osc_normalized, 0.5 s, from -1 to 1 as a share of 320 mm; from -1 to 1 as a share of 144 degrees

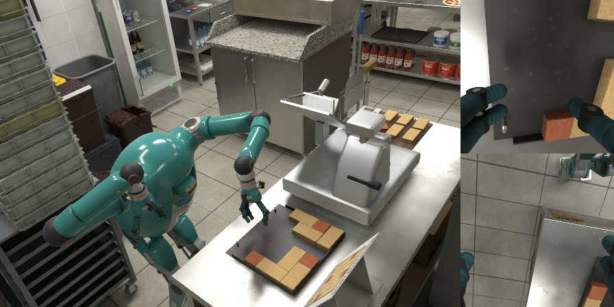R 271 -359 261, 0 0 -100, 0 100 0, 126, tips 0 -75 146, 12 74 147, -12 74 147. L 507 -41 100, 21 -14 -97, 95 -22 24, 62, tips 0 40 145, 12 -39 147, -12 -39 146. Base. Camera 1067 -1038 1190, -45 70 -56, 88 47 -12

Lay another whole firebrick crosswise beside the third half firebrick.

[0.000, 0.000, 0.000, 0.000, 0.000, 0.000, -1.00, 0.000, 0.000, 0.000, 0.000, 0.000, 0.000, 0.000, 0.000, 0.000, -0.147, 0.419, 0.068, 0.014, 0.021, 0.002, 0.02, 0.000, 0.000, 0.000, 0.000, 0.000, 0.000, 0.000, 0.000, 0.000, 0.000, 0.000, 0.000]
